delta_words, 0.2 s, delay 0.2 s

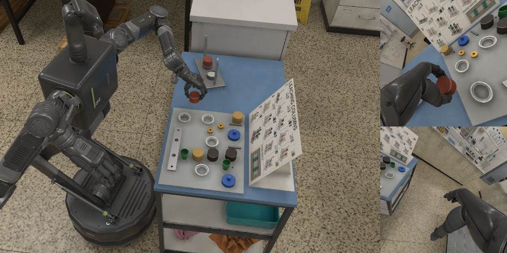R -239 857 562, 0 100 0, 95 0 -32, 96, tips 15 -12 123, 21 106 124, 4 106 125, -13 107 122, -28 104 102. L 62 1179 1206, 0 100 0, -100 0 9, 43, tips 15 -17 124, 24 -76 125, 7 -75 125, -10 -43 56, -22 -41 51. Base. Camera 1283, 3 76 65, 100 -3 0

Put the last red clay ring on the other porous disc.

R right 0 tipaway 0 L right 12 down 4 away 110 ccw 7 close 15t501486497i499508499m500507498r500500500l501501501 B500500500
